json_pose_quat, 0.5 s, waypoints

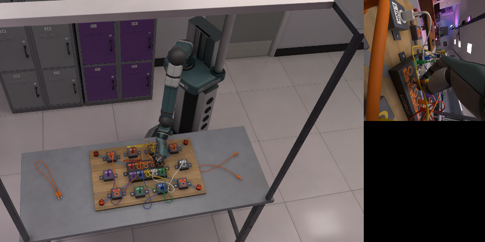R 548 363 66, 62 -8 -78, 27 95 12, 0, tips 15 36 125, 16 59 126, 7 44 64. Base. Camera 1314 1244 1846, -46 -44 -77, -76 64 10
{"arm": {"position": [0.548, 0.363, 0.066], "rotation": [0.329, 0.151, 0.932, 0.012], "gripper": 0.000, "thumb": [0.015, 0.036, 0.125], "index": [0.016, 0.059, 0.126], "middle": [0.007, 0.044, 0.064]}, "base": [0.000, 0.000, 0.000]}

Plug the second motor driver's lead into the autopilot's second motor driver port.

{"arm": {"position": [0.547, 0.360, 0.064], "rotation": [0.326, 0.150, 0.933, 0.010], "thumb": [0.016, 0.048, 0.121], "index": [0.018, 0.046, 0.122], "middle": [0.007, 0.045, 0.064]}, "base": [0.000, 0.000, 0.001]}
